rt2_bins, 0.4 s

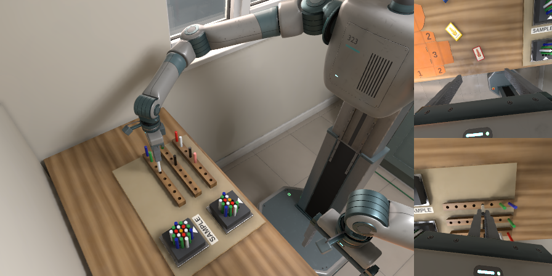R 672 -373 141, -1 -1 -100, -21 -98 1, 11. L 529 294 272, 0 0 -100, 0 -100 0, 128. Base. Camera 944 355 1049, -39 -56 -73, -82 58 -1

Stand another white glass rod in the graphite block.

0 108 173 172 128 128 128 255 128 128 128 128 128 128 0 128 128 128
